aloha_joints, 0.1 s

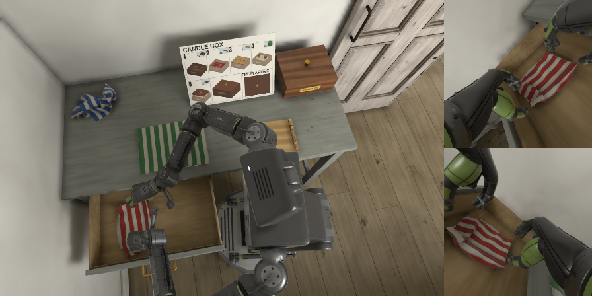R joints 56 37 -78 108 12 -57 65, 539 -66 827, 31 10 -94, 89 30 33, 50, tips 15 14 124, 24 79 125, 6 80 125, -10 40 66, -21 39 60. L joints 82 32 -102 104 43 -69 84, 516 83 824, -3 -1 -100, -100 2 3, 51, tips 15 -14 124, 24 -80 126, 6 -80 125, -10 -40 66, -21 -39 60. Torso joints 379. Base. Camera 171 172 2052, 1 -37 -93, -100 2 -2
[1.435, 0.551, -1.774, 1.807, 0.753, -1.198, 1.470, 0.53, 0.015, -0.014, 0.124, 0.024, -0.080, 0.126, 0.006, -0.080, 0.125, -0.010, -0.040, 0.066, -0.021, -0.039, 0.060, 0.973, 0.648, -1.360, 1.882, 0.214, -0.994, 1.136, 0.53, 0.015, 0.014, 0.124, 0.024, 0.079, 0.125, 0.006, 0.080, 0.125, -0.010, 0.040, 0.066, -0.021, 0.039, 0.060, 0.379, 0.000, 0.000, 0.000]

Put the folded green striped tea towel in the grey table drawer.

[1.481, 0.562, -1.737, 1.833, 0.817, -1.239, 1.437, 0.59, 0.015, -0.012, 0.124, 0.024, -0.082, 0.126, 0.006, -0.082, 0.125, -0.010, -0.040, 0.066, -0.021, -0.039, 0.060, 1.021, 0.658, -1.336, 1.926, 0.285, -1.046, 1.105, 0.59, 0.015, 0.011, 0.124, 0.024, 0.082, 0.125, 0.006, 0.082, 0.125, -0.010, 0.041, 0.066, -0.021, 0.039, 0.060, 0.379, 0.000, 0.000, 0.000]
